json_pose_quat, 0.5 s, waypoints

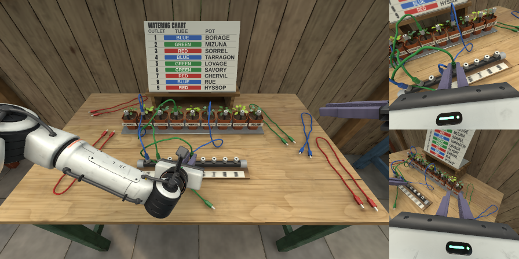R 514 -379 286, 70 45 -56, 54 -84 0, 24. L 492 13 86, 79 -21 -57, -26 -97 -1, 13. Base. Head 0 45. Camera 151 0 574, 70 0 -71, 0 -100 0
{"right": {"position": [0.514, -0.379, 0.286], "rotation": [0.131, -0.847, -0.250, -0.451], "gripper": 0.024}, "left": {"position": [0.492, 0.013, 0.086], "rotation": [0.057, 0.878, -0.117, 0.460], "gripper": 0.013}, "base": [0.000, 0.000, 0.000], "head": [0.001, 0.792]}

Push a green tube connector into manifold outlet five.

{"right": {"position": [0.514, -0.380, 0.285]}, "left": {"position": [0.492, 0.012, 0.083], "rotation": [0.060, 0.879, -0.117, 0.458], "gripper": 0.000}}
